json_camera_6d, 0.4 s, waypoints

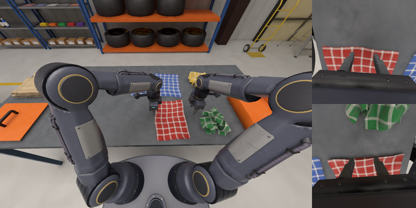R 233 33 660, -1 61 79, 2 79 -61, 49. L -14 39 656, 0 61 79, -3 -79 61, 49. Base. Head 0 52. Camera 1459, 0 -61 -79
{"right": {"position": [0.233, 0.033, 0.660], "rotation": [1.000, -0.014, 0.018, 0.023, 0.790, -0.613], "gripper": 0.049}, "left": {"position": [-0.014, 0.039, 0.656], "rotation": [-1.000, 0.018, -0.018, -0.025, -0.789, 0.614], "gripper": 0.049}, "base": [0.000, 0.000, 0.000], "head": [0.000, 0.909]}

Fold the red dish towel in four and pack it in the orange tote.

{"right": {"position": [0.197, 0.062, 0.692], "rotation": [0.999, -0.034, 0.029, 0.045, 0.788, -0.615], "gripper": 0.049}, "left": {"position": [0.013, 0.070, 0.686], "rotation": [-0.999, 0.039, -0.025, -0.046, -0.786, 0.616], "gripper": 0.049}, "base": [0.000, 0.000, 0.000], "head": [0.000, 0.908]}
